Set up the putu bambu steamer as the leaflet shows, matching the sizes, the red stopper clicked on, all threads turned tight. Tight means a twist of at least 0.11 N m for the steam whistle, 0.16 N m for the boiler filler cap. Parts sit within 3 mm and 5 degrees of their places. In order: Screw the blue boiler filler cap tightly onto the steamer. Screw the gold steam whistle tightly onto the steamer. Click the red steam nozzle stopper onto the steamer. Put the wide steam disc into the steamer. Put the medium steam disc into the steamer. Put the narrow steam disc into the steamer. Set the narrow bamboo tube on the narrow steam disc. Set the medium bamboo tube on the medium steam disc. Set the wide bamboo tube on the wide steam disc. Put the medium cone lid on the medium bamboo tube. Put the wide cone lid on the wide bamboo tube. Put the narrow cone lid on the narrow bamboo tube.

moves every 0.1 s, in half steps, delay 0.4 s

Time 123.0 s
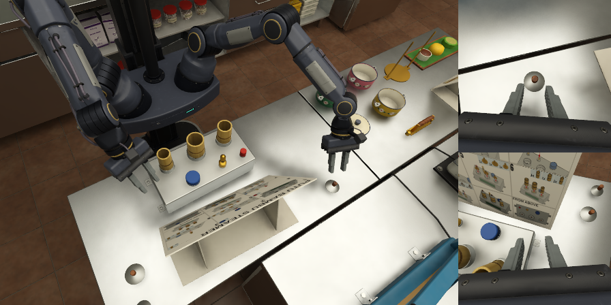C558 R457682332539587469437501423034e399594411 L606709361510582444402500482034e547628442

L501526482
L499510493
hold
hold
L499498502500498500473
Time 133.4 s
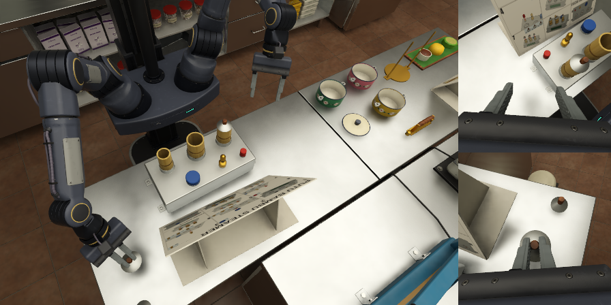C558 R445706289542585468440500420013e413615371 L540668403492586450401500517070e514598502

R549444607502482501500
R550450608502482501500 L499498502500498500500
R552454604502482501500
R553454607500482500500 L499498502500500500500
R555456608501482498500
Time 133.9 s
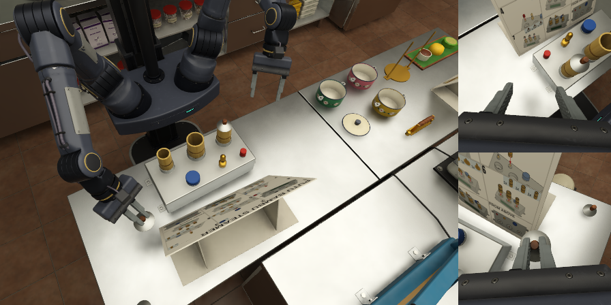C558 R456688313546585475453499412013e408601391 L540668403492586450401500517070e514598502

R555460608501482498500
R555464608501482498500
R554468610501482498500
R552474609501482498500
R551488606501484498500 L497500501
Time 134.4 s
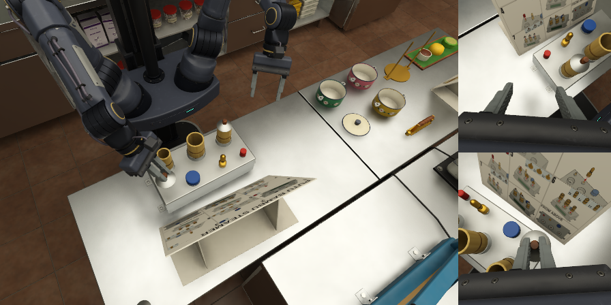C558 R469677341549585483468500405013e398595407 L540667403492587451401500516070e514598502

R546504594499488497500
R532518566
R516526534
R503518511
hold
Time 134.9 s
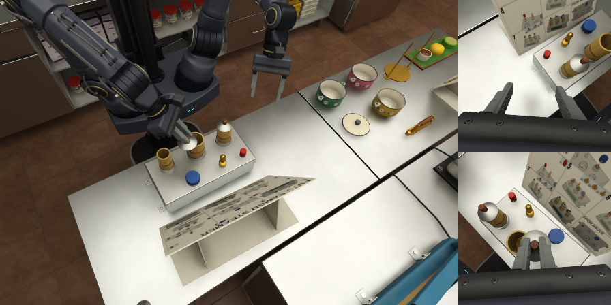C558 R483671367552585491482500402013e391595413 L540668403492587451401500516070e514598502

R497498501500498500500
hold
hold
R499510502
R498522504500502500500
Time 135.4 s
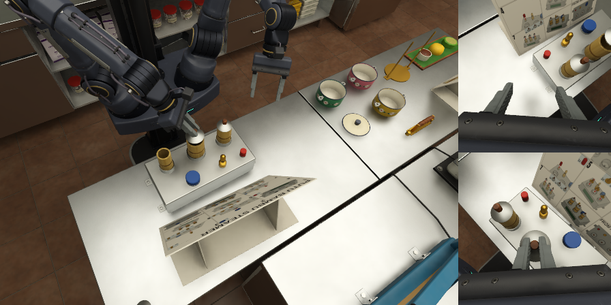C558 R487676374553585491484500401013e393594413 L540668403492587451401500516070e514598502

R498526504 L499498502
R496520503
R497512501
hold
hold
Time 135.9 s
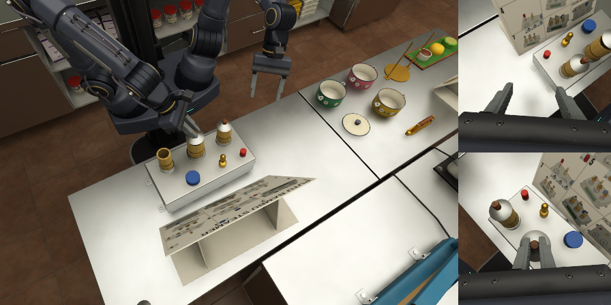C558 R487679374552585491484500401013e394594413 L540668403492587451401500516070e514598502

hold
R496500503500500500513
hold
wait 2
R499498502
hold
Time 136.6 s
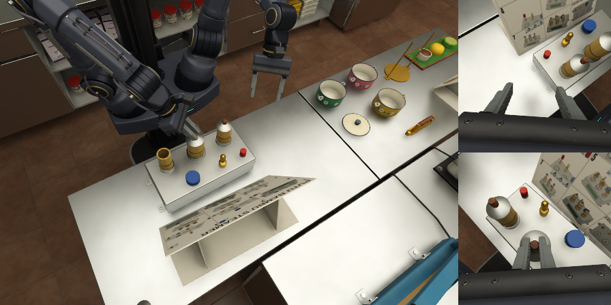C558 R487681374553585491484500401013e395594413 L540668403492587451401500516070e514598502

R495484502
R488462500
R474450477500502500508
R458458436499508502500
R447478402499514502500
